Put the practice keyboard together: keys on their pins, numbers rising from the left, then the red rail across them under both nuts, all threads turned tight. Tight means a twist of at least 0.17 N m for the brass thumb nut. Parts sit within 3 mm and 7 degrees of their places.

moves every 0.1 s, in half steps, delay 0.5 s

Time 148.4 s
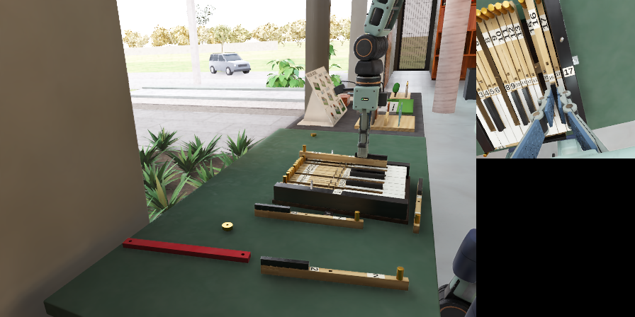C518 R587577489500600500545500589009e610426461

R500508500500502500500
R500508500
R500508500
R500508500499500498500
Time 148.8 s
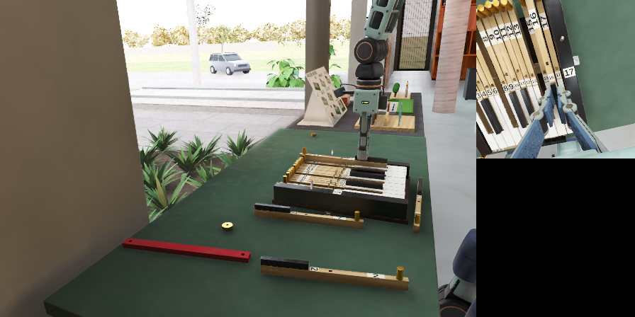C518 R587579489500600500544500590009e609428463

R498508501
R498508501
R500508500499500498500
hold
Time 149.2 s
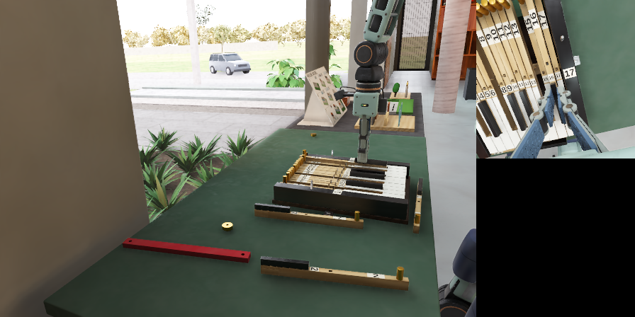C518 R587581489500600500545500589009e608429464

R500500500500500500500
hold
hold
hold
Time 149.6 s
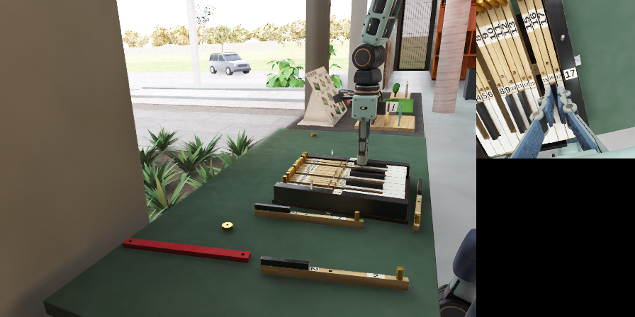C518 R586583489501600499545500589009e606430465

hold
hold
R500500500500500500510
R500500500500500500506
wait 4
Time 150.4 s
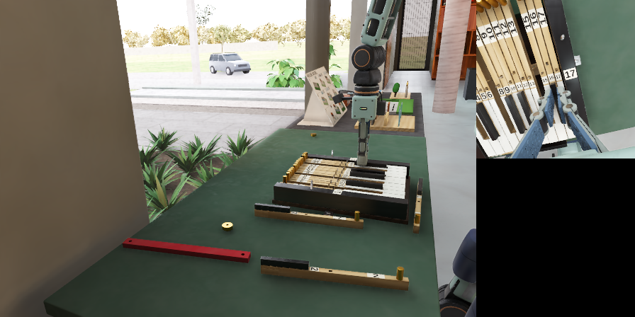C518 R586583489501600499545500589009e606430465

hold
hold
hold
R500490500
R500476500500498500514
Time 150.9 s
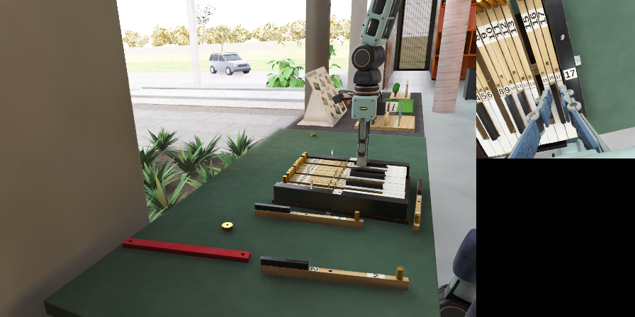C518 R586583489501600499545500589019e606430465

R495454495500492500500
R487432491500484500500
R476434482500468500500
R465454472500450500500
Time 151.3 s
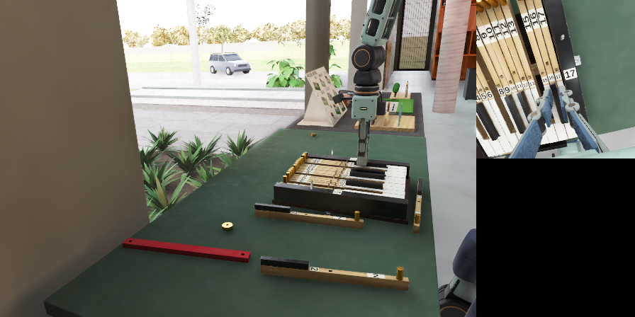C518 R586583489501600499545500589015e606430465

R454476463500432500500
R446492455498422501500
R441500452498416501500
R439502453500414500500
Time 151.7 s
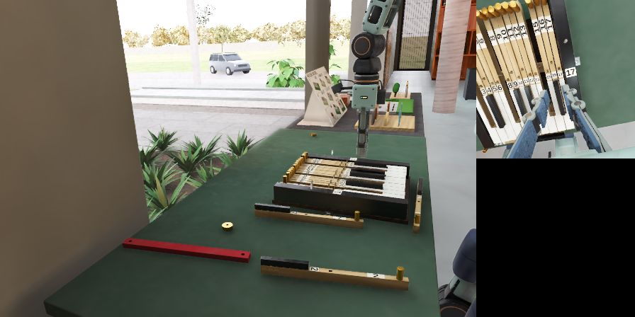C518 R585573488501600500539500592029e611424459

R438500451500414500500
R441500452498416501500
R441500452498414501500
R441502452498414501500
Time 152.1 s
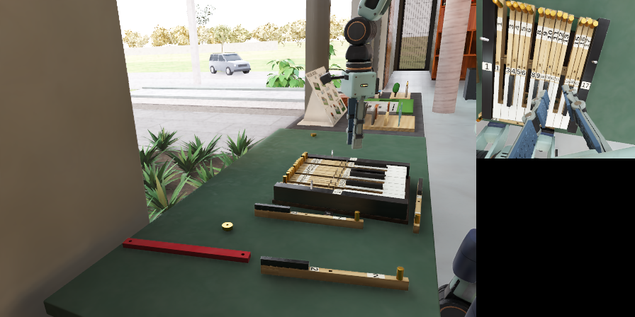C518 R576566481501600500492500600029e612421453

R441500452501416502500
R438500451501414502500
R440500450501414502500
R441500452498414501500
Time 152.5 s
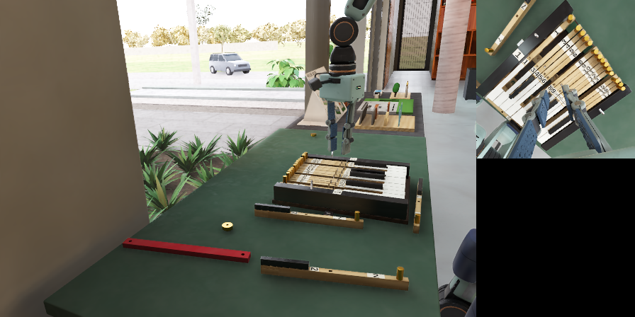C518 R562566470501600500433501574029e608423454

R441500452498416501500
R441502454501416502500
R441514452501414502500
R441530452500416500500
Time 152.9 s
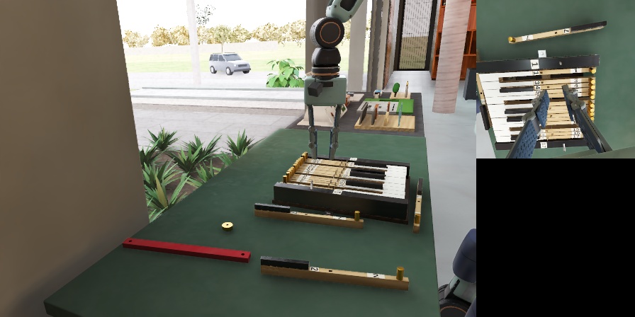C518 R549566460501600500401501517029e602427456

R446548457500426500500
R457560465501436502500
R470554473499452502500
R481536485499472502500
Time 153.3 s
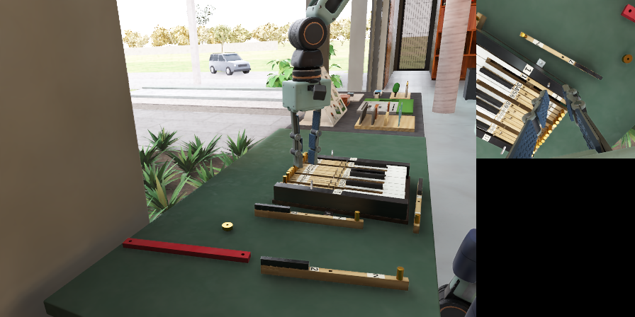C518 R534567448500600500416500446029e593435461

R490520493501486502500
hold
hold
hold
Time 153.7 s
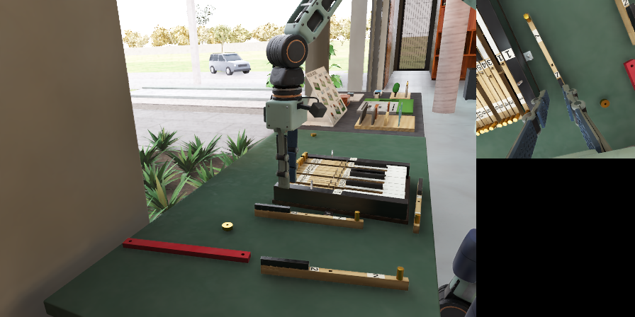C518 R524576440501600500451501413029e583445463

R501504502498500501497
R501510504500500500497
R502518506500498500500
R501524504
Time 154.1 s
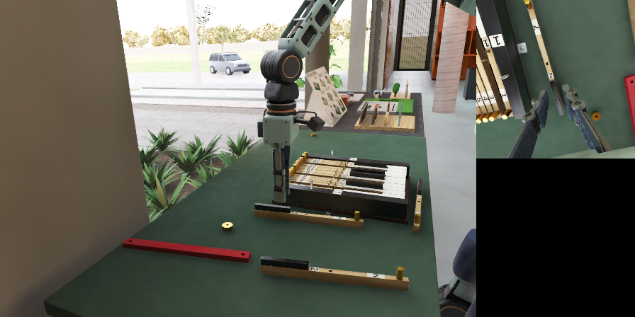C518 R521582438500600500464500407029e579450463

R501528504
R501528502
R500520500
R500514500
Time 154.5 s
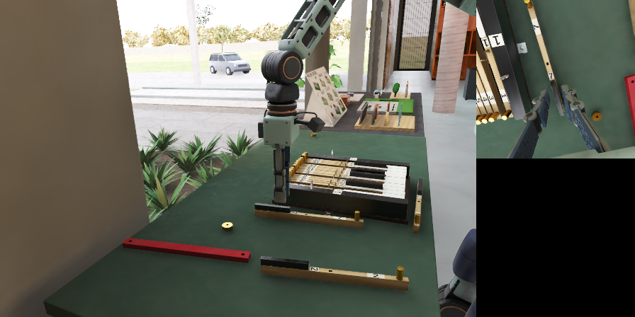C518 R522583439500600500464500407026e579451464

hold
hold
R500500500500500500474
R500500500
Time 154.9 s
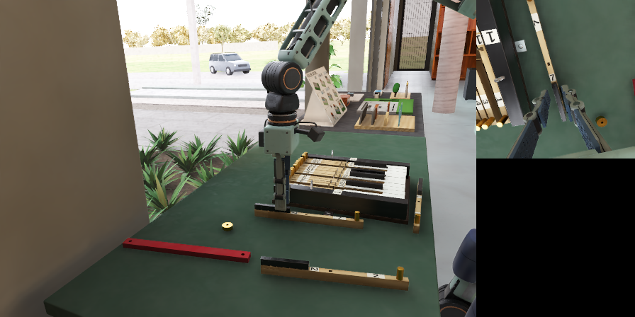C518 R522589439500600500465500406026e576455464

hold
hold
hold
hold
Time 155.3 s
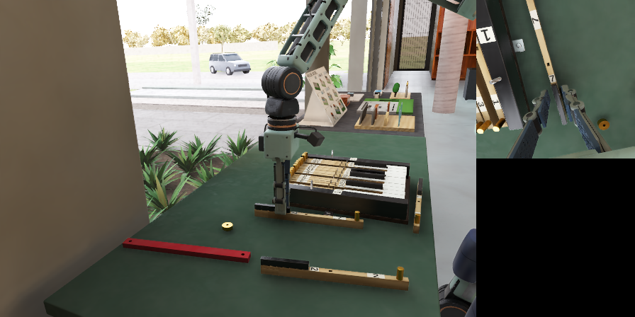C518 R522590439500600500465500406026e576455464

hold
hold
R504486501500508500500
R511468503500518500500
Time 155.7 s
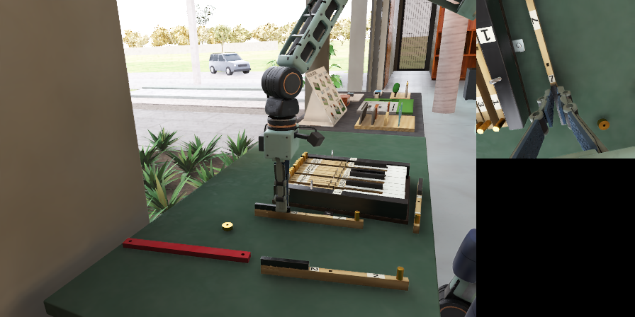C518 R522590439500600500465500406009e576455464

R521442509500534500500
R529422515500550500500
R538416518499566498500
R545422518498576499500
R547444520498582499500
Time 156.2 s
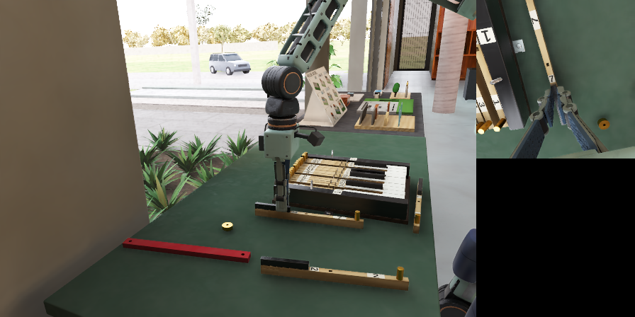C518 R522588440500600500461500408009e578452463

R548470522499584498500
R546488522499584498500
R547498520499584498500
R548500522499584498500
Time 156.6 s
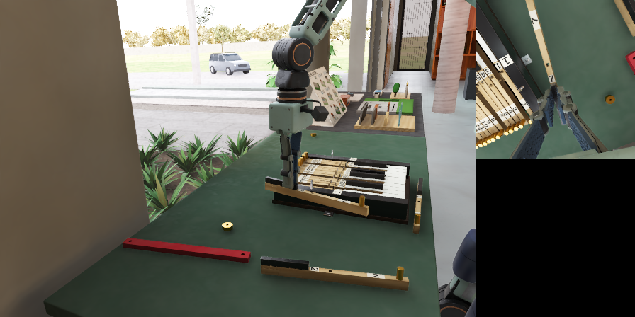C518 R528574442499600500432500427009e587440461

R548500522499584498500
R548500522499582498500
R548500522499584498500
R548500522500584500500
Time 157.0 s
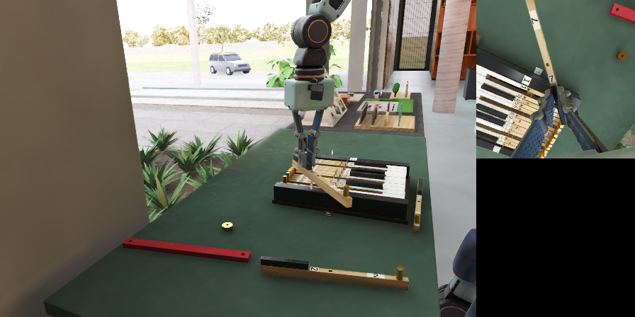C518 R540565447499600500401499489009e598428453

R548500522500582500500
R548500522500584500500
R547500520500584500500
R548500522500584500500
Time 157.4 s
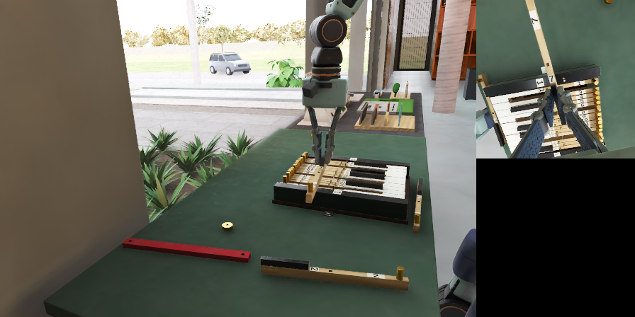C518 R551566452500600500414500552009e602424448

R548500522500582500500
R545500518498576501500
R538502516498568501500
R529512515499550498500
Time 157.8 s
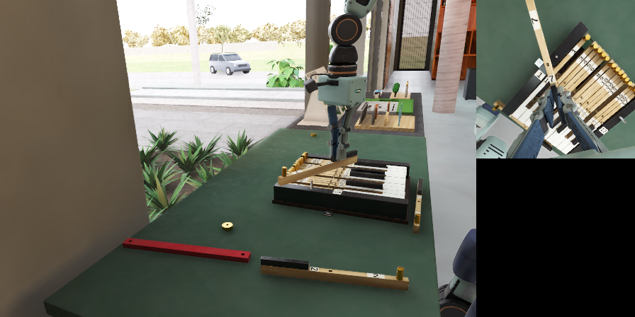C518 R561566457500600500463500593009e606420444

R521526509499536498500
R510530506502520499500
R505524503
R502512499500500500500
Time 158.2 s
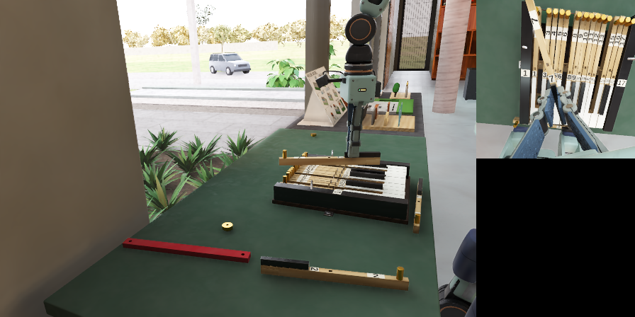C518 R570566460500600500516500599009e609419442

hold
hold
R498500501
R494502502
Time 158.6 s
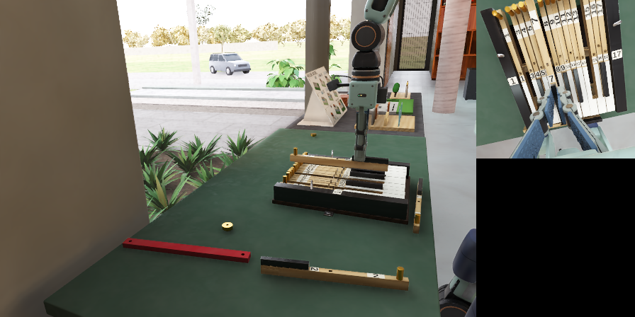C518 R575570463500600500544500590009e606420444

R493504504
R491506505
R493506504
R497508503500502500500
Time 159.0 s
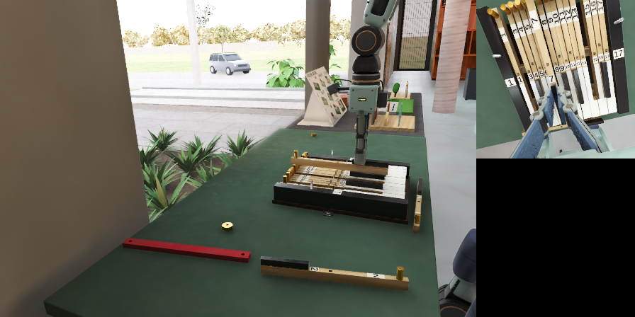C518 R575572463501600500544500590009e605421444

R500508500
R500508500
R502510499501500502500
R502510499
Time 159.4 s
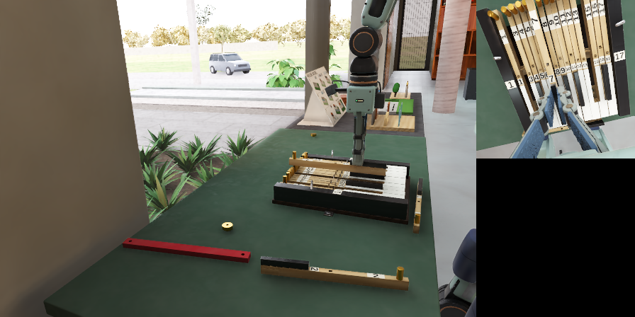C518 R574573463501600500544500590009e604422445

R502510499501500502500
R500510500501500502500
R500510500
R500510500
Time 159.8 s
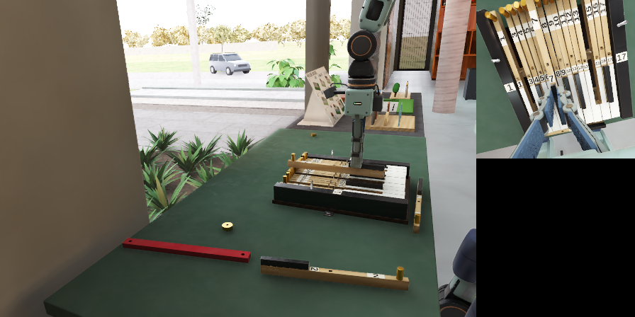C518 R573575464501600500545500589009e602423447

R500510500501498502500
R500508500
R500508500
R500510500500502500500
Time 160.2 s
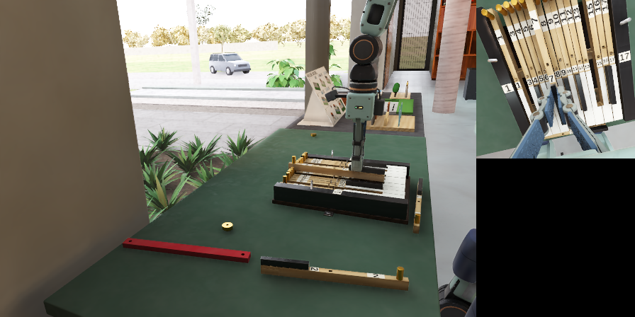C518 R574577463499600500545500589009e601424448

R498510501
R498508501
R500508500499500498500
R500508500
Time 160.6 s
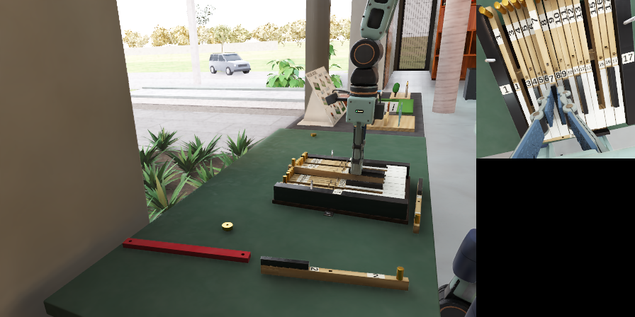C518 R574579463499600500544500590009e599426449

R500508500
R500508500499500498500
R500506500
hold
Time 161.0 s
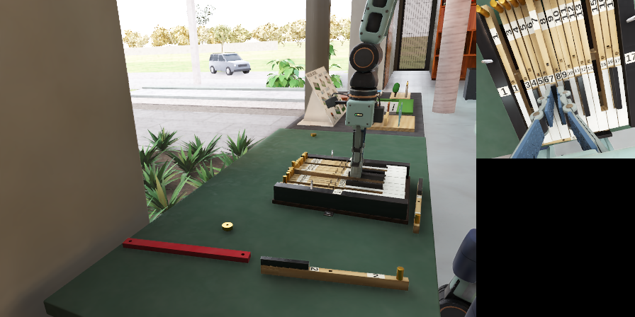C518 R573581463499600500545500589009e597427450

R500500500
hold
hold
hold
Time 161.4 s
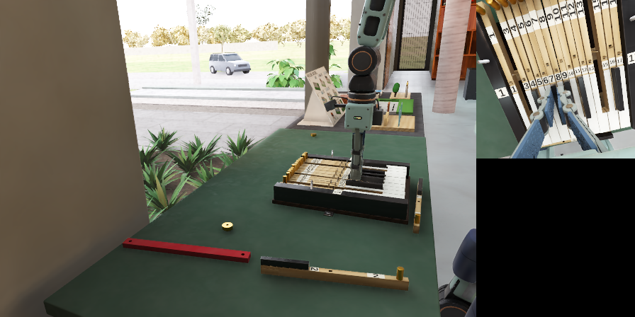C518 R573583463501600500545500589009e595429451

hold
hold
R500500500500500500510
R500500500500500500506
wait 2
R500498500
R500486500
R499474498500498500500
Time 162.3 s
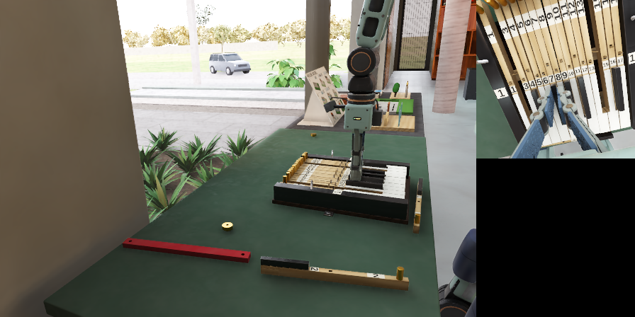C518 R573583463501600500545500589009e595429451

R498466494500492500500
R492466488500486500514
R485478475500472500500
R475492462500456500500
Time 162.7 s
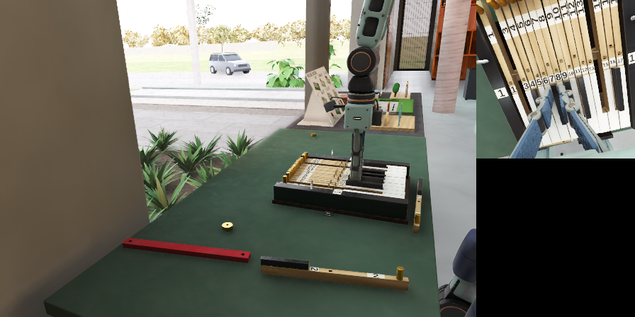C518 R573583463501600500545500589015e595429451

R467500449500438500500
R460502439500426500500
R456500433500420500500
R456500432500420500500
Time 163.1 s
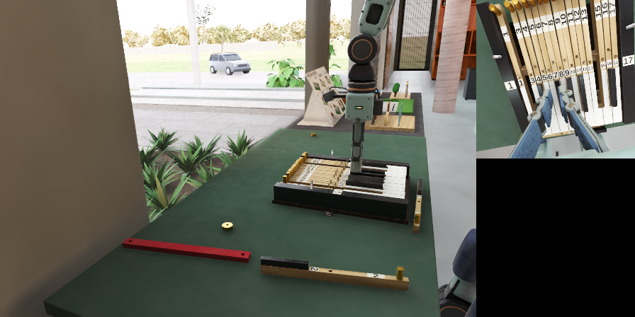C518 R572576462500600500537500593017e600424447

R456500432500418500500
R456500432498418501500
R456500432498418501500
R456500432500418500500
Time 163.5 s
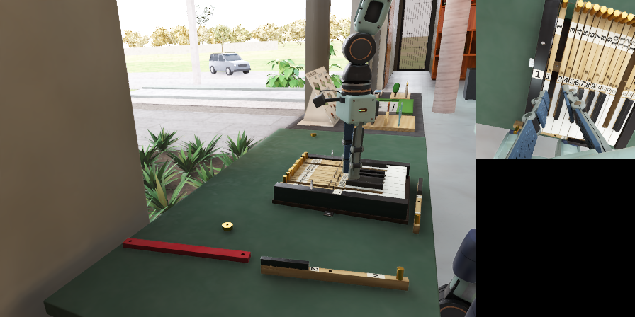C518 R565575450501600500489500599029e598424443

R455500430500418500500
R456500432499418502500
R456500433499418502500
R456500432500420500500
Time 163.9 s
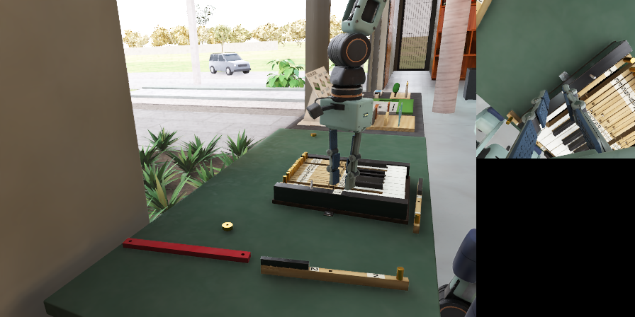C518 R555575435501600500433500574029e594426440

R456500432500418500500
R456502433498418501500
R456506433498418501500
R456510432501420502500
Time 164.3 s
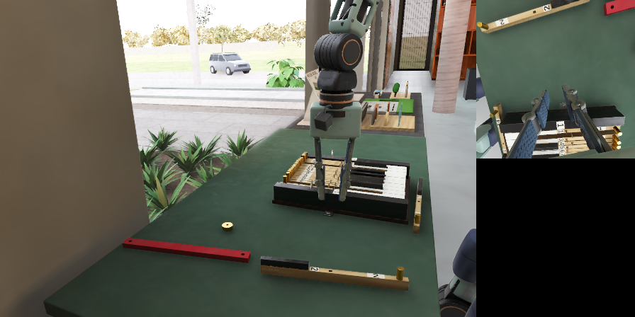C518 R544575418500600500401500511029e586431438

R456514432501420502500
R459518435501422502500
R464520446498432501500
R472518454498446501500
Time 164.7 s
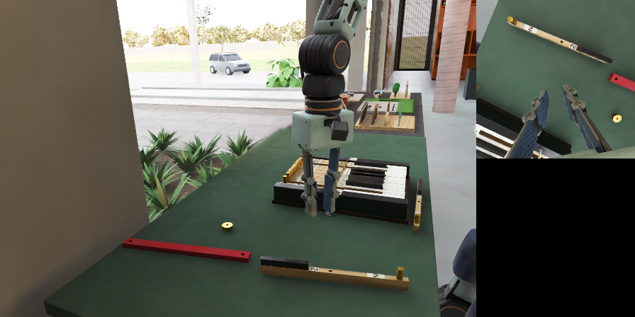C518 R534576403501600500413501451029e578438439

R481512470499464502500
R488508480501478502500
R494504493501490502500
hold
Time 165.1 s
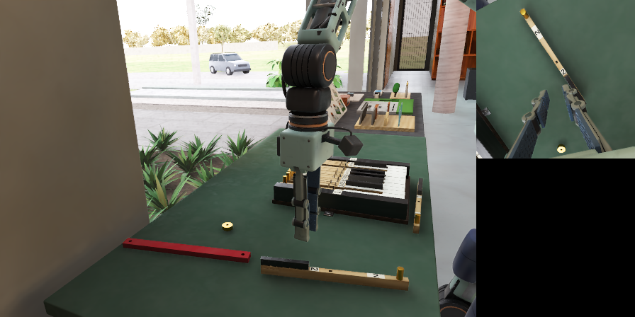C518 R525579391501600500450501414029e570447437

R501500502498500501500
hold
hold
R500504500500500500497
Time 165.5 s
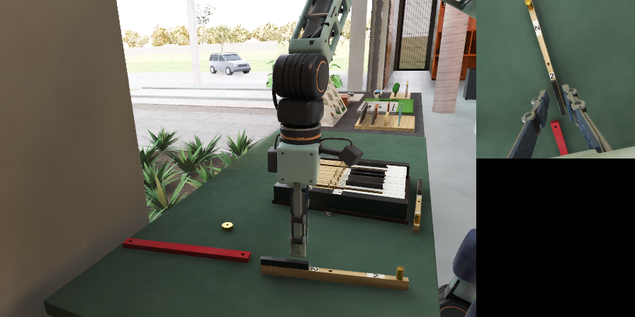C518 R521582385500600500473501404029e565454435

R500510500
R501518502500498500500
R499526502
R499528502
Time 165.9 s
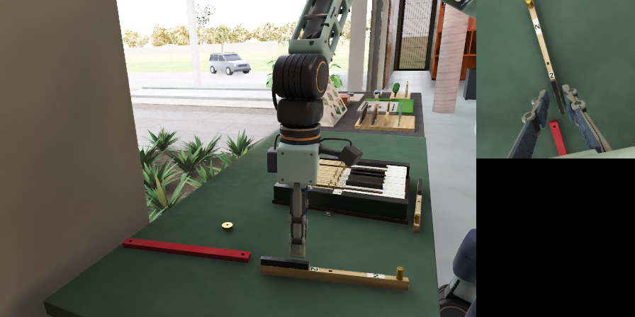C518 R521582385500600500473500404029e565454435

R500526500
R502520499
R500512500
R500506500
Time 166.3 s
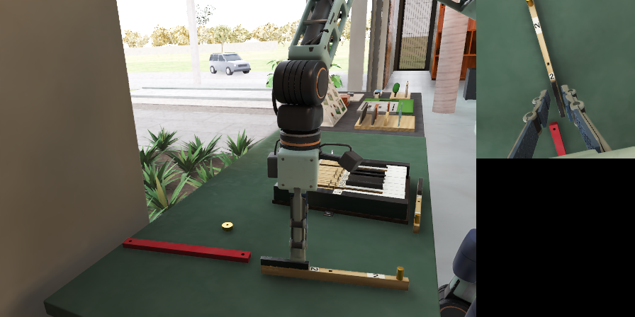C518 R521585385500600500474500403026e564455435

hold
hold
R500500500500500500474
hold
